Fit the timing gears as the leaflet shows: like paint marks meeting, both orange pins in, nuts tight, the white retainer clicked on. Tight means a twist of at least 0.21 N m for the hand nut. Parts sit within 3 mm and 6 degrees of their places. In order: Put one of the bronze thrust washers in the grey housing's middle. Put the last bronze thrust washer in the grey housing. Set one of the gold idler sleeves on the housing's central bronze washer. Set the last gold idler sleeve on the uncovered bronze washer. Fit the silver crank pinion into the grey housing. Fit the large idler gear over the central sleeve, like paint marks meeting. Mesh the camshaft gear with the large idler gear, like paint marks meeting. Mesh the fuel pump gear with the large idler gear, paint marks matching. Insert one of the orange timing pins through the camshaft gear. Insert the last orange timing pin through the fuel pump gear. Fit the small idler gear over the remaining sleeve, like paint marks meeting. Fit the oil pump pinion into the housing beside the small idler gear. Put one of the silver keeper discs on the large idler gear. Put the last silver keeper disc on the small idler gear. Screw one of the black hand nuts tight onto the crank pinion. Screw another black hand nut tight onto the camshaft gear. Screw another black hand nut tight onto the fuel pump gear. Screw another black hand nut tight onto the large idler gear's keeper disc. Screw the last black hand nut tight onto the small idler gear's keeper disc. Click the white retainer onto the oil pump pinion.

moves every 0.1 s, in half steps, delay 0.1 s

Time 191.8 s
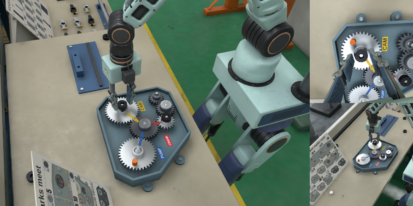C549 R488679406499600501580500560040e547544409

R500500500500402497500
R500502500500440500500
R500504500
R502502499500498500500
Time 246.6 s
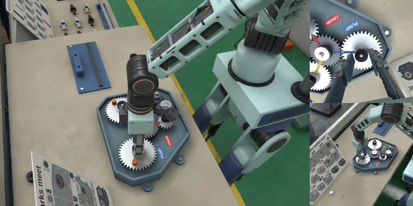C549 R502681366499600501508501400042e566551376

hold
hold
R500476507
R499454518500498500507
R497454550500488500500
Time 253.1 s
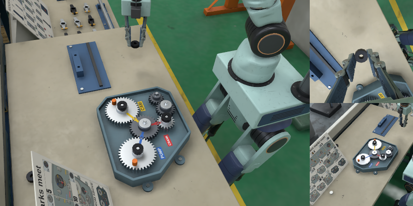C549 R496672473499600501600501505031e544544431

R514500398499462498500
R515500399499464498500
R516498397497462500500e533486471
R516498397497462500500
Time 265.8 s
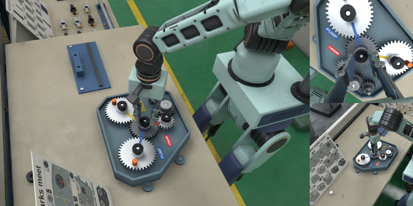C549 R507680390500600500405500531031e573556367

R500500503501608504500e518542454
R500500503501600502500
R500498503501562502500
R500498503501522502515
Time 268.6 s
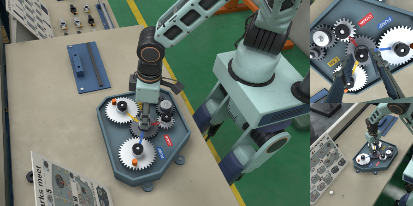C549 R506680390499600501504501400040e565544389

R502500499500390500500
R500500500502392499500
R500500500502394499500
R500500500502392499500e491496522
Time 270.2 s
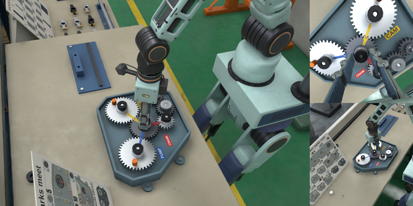C549 R507680390498600501514500599040e557540408

R500500500500500500478
hold
hold
hold
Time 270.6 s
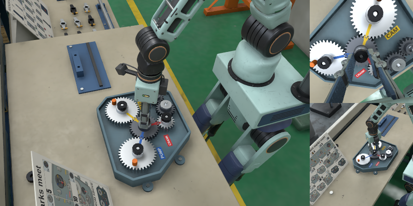C549 R507680390498600501514500599032e557540408

hold
hold
hold
hold
R500500500500546500500
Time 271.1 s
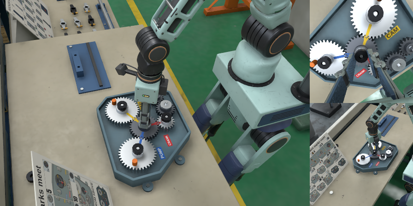C549 R507680390498600501514500599031e557540408

R500500500500592500500
R500500500498606501500
R501500502498606501500e509502476
R501500502498606501500
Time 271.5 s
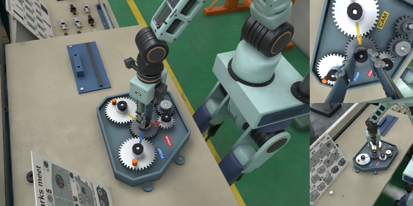C549 R507680390499600501563500577031e558540406

R501500502498606501500
R500500503500608503500
R500500503500608503500
R500500503500608503500e515504474
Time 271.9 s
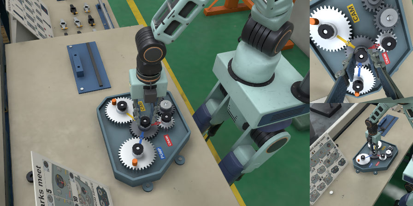C549 R507680390500600501600500507031e560541401

R500500503501606504500
R500500503501606504500
R500500503500606503500
R500500503501606502500
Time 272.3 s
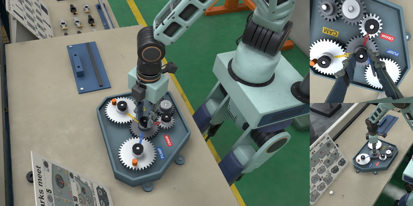C549 R507680390499600500573500432031e562542395

R500500503501608502500e516512461
R500500503501608502500
R500500503501606502500
R500500503501606502500
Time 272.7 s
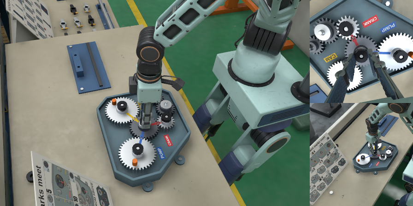C549 R507680390499600500501500400031e565544388

R500500503500608503500e520520456
R500500503500606503500
R500500503500608503500
R500500503500608503500
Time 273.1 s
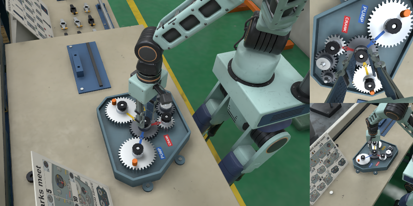C549 R507680390499600500428500430031e568548379

R500500503500606503500
R500500503500608503500e520532450
R500500503502606503500
R500500503502606503500
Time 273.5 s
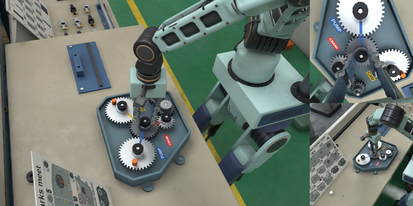C549 R507680390500600499400500505031e571554370

R500500503502608503500
R500500503501606504500
R500500503501600504500e518542460
R500500503501562502500
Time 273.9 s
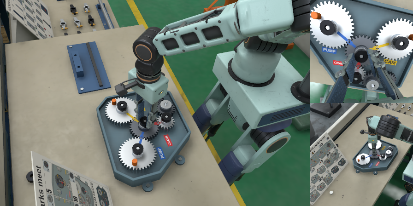C549 R507680390499600500435500576031e574562361

R500500503503520500514
R500500503503504500509
hold
R500500500
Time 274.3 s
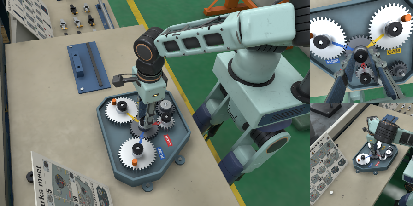C549 R506680390499600500459499591040e576565357

R500500500500490500500
R500500500500452500500
R501500502502414499500
R500500500502396499500e490464537
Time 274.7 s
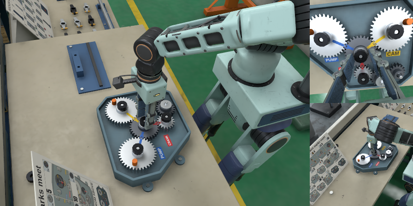C549 R506680390499600500445499584040e575564359

R500500500502392499500
R500500500502392499500
R500500500502392499500
R500500500502390499500e484468542
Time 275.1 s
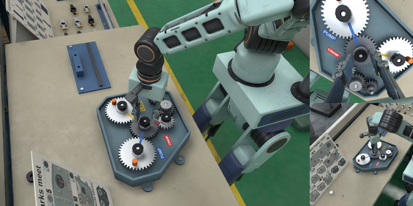C549 R507680390499600501402498519040e573555368

R500498500502392499500
R500500500500392497500
R500500500500394497500
R500500500502392499500e487480539
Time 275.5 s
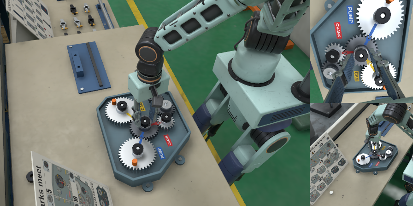C549 R507680390499600501420499440040e569548378

R502500499502392499500
R500500500502394499500
R498498501502394499500
R500500500500392497500e486490532
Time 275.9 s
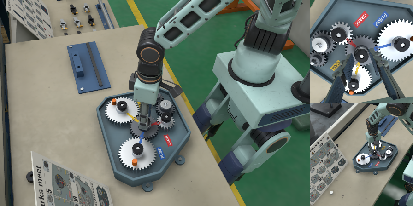C549 R506680390498600501489501401040e566544387

R502500499500392497500
R500500500502394499500
R500500500502394499500
R500500500500392497500
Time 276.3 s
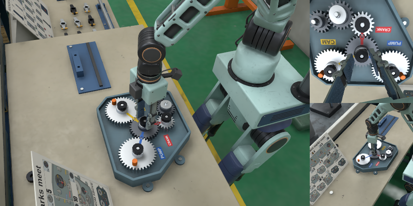C549 R507680390499600501566502425040e563542394

R500500500499394498500e489494523
R500500500500392500500
R502500499502394499500
R500500500502394499500
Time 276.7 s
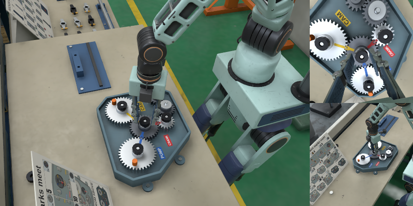C549 R507680390499600500600501497040e560541400

R500500500502392499500
R500500500502394499500
R500500500500394500500
R500500500499392498500e493498518
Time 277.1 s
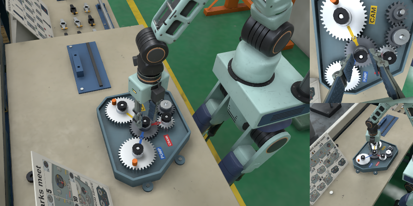C549 R507680390499600501571500571040e558540405

R500500500500400497500
R499500498502438499500
R500500500500478500500
hold
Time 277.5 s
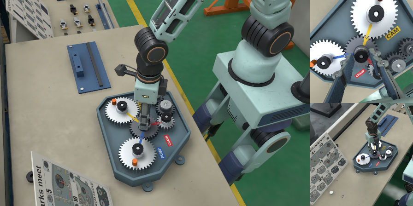C549 R506680390499600501511499599040e556540408

hold
hold
R500500500500502500478
hold
R500500500500500500500
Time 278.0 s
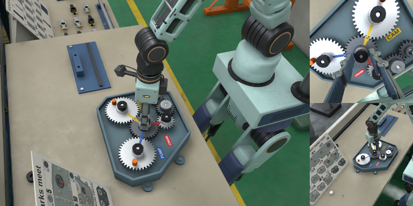C549 R507680390499600501509500600039e557540408

hold
hold
hold
hold
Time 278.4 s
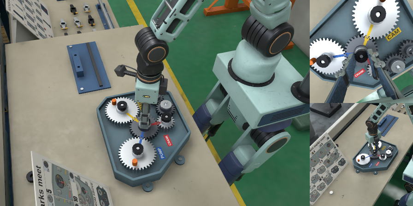C549 R507680390499600500509500600031e557540408

hold
R500500500500540500500
R500500500500580500500
R500500500498594501500
R501500502498594501500
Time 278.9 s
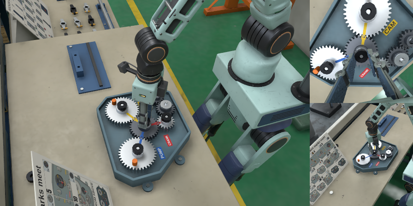C549 R506680390499600501538500592031e557540407

R501500502500594503500
R501500502500594503500
R500500503498594501500e512502479
R500500503498594501500
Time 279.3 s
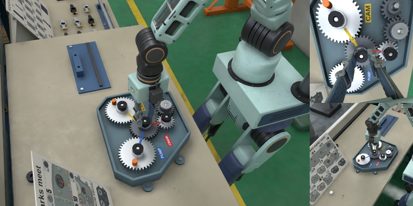C549 R507680390499600501590500544031e559540403

R500500503500594503500
R500500503500590503500
R500500503500578503500
R500500503501562502500
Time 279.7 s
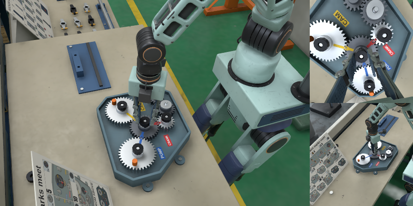C549 R507680390500600500597500476031e560541399

R500500503501554502500
R500500503501552502500
R500500503501554502500e512504479
R498500501501552502500
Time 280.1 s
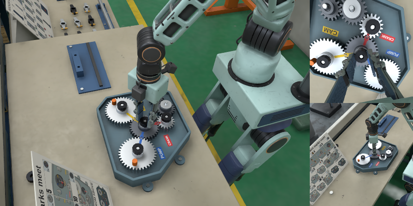C549 R507680390500600500578500438031e562542396

R498500501501534502500
hold
hold
R498500501501504502515
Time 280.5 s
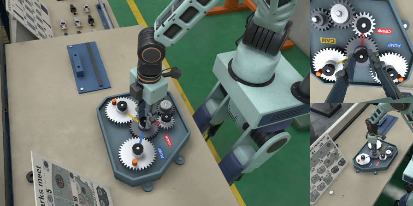C549 R507680390499600501562501421031e563542393

R498500501501504502510
hold
hold
hold
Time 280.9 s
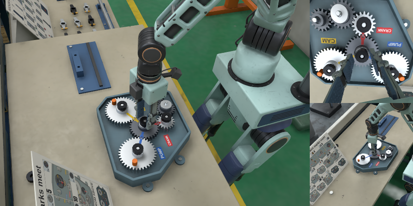C549 R506680390499600501560502420042e563542393

hold
R495478496
R484458492500500500507
R456458478498500501500
R427474462
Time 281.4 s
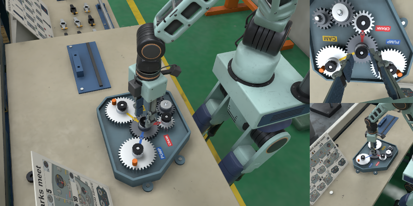C549 R505675390498600501560502420043e565541395

R410490452498502501500
R407500451497502502500
R407504451497502502500e446544457
R404504451495502504500e446548460
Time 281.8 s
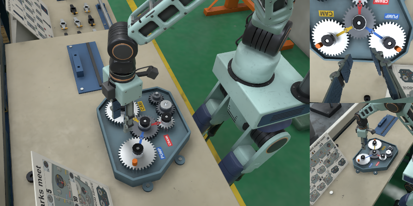C549 R487672380498600500560501420049e557547388

R405506448
R407504451496502505500
R406504450496502505500
R406504450496502505500
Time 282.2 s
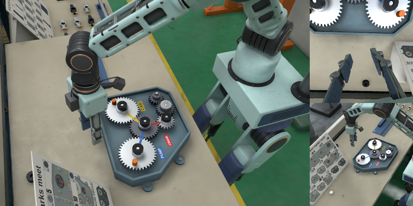C549 R466673370496600498558501419049e544559380

R407504451496502505500
R407504451496502505500
R404508451495502506500
R408518453
